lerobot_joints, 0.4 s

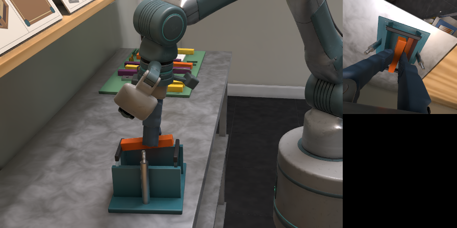R joints -64 27 78 -6 73 44, 318 534 125, 12 0 -99, -37 93 -4, 16. Torso joints 16. Base. Camera -118 1297 574, 41 -81 -41, -90 -44 -2
{"j1.pos": -64.1, "j2.pos": 26.7, "j3.pos": 77.6, "j4.pos": -6.3, "j5.pos": 72.6, "j6.pos": 43.9, "grip.pos": 17, "t1.pos": 16.2, "forward.pos": 0.0, "left.pos": 0.0, "turn_left.pos": 0.0}

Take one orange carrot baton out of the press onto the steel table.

{"j1.pos": -60.7, "j2.pos": 20.8, "j3.pos": 81.4, "j4.pos": -5.7, "j5.pos": 73.5, "j6.pos": 40.7, "grip.pos": 8, "t1.pos": 16.2, "forward.pos": 0.0, "left.pos": 0.2, "turn_left.pos": 0.0}
